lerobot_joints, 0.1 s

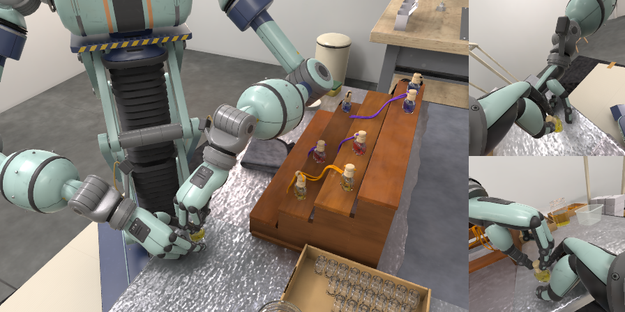R joints 27 30 -56 97 52 -29 49, 486 34 15, -17 77 -62, 98 21 0, 28, tips 15 17 124, 15 76 125, 6 44 74, -10 40 66. L joints 40 33 -57 107 51 -64 -2, 486 41 51, 1 0 -100, -50 87 -1, 8, tips 15 -32 124, 24 -56 125, 7 -53 125, -11 -43 56. Torso joints 341. Camera 1019 -45 609, -77 24 -59, 31 95 -1
{"right_j1.pos": 26.6, "right_j2.pos": 29.9, "right_j3.pos": -55.9, "right_j4.pos": 97.2, "right_j5.pos": 51.9, "right_j6.pos": -29.1, "right_j7.pos": 48.5, "right_grip.pos": 29, "right_thumb_x.pos": 15.0, "right_thumb_y.pos": 17.1, "right_thumb_z.pos": 123.9, "right_index_x.pos": 15.0, "right_index_y.pos": 76.2, "right_index_z.pos": 125.2, "right_middle_x.pos": 6.5, "right_middle_y.pos": 43.9, "right_middle_z.pos": 73.8, "right_ring_x.pos": -9.7, "right_ring_y.pos": 40.4, "right_ring_z.pos": 65.7, "left_j1.pos": 39.7, "left_j2.pos": 32.5, "left_j3.pos": -56.6, "left_j4.pos": 107.5, "left_j5.pos": 51.2, "left_j6.pos": -63.9, "left_j7.pos": -2.2, "left_grip.pos": 8, "left_thumb_x.pos": 15.1, "left_thumb_y.pos": -31.6, "left_thumb_z.pos": 124.4, "left_index_x.pos": 24.0, "left_index_y.pos": -55.9, "left_index_z.pos": 125.2, "left_middle_x.pos": 6.7, "left_middle_y.pos": -52.8, "left_middle_z.pos": 125.1, "left_ring_x.pos": -10.8, "left_ring_y.pos": -43.3, "left_ring_z.pos": 56.1, "t1.pos": 340.8}

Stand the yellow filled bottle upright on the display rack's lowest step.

{"right_j1.pos": 27.2, "right_j2.pos": 31.8, "right_j3.pos": -55.5, "right_j4.pos": 98.7, "right_j5.pos": 53.7, "right_j6.pos": -29.6, "right_j7.pos": 48.4, "right_grip.pos": 30, "right_thumb_x.pos": 14.8, "right_thumb_y.pos": 17.5, "right_thumb_z.pos": 123.9, "right_index_x.pos": 15.3, "right_index_y.pos": 76.9, "right_index_z.pos": 125.8, "right_middle_x.pos": 6.5, "right_middle_y.pos": 43.9, "right_middle_z.pos": 74.0, "right_ring_x.pos": -9.7, "right_ring_y.pos": 40.5, "right_ring_z.pos": 65.0, "left_j1.pos": 39.7, "left_j2.pos": 32.5, "left_j3.pos": -56.6, "left_j4.pos": 107.5, "left_j5.pos": 51.2, "left_j6.pos": -63.9, "left_j7.pos": -2.3, "left_grip.pos": 0, "left_thumb_x.pos": 16.1, "left_thumb_y.pos": -40.3, "left_thumb_z.pos": 121.9, "left_index_x.pos": 22.6, "left_index_y.pos": -50.1, "left_index_z.pos": 123.2, "left_middle_x.pos": 5.9, "left_middle_y.pos": -48.5, "left_middle_z.pos": 122.8, "left_ring_x.pos": -10.3, "left_ring_y.pos": -42.9, "left_ring_z.pos": 56.1, "t1.pos": 340.8}
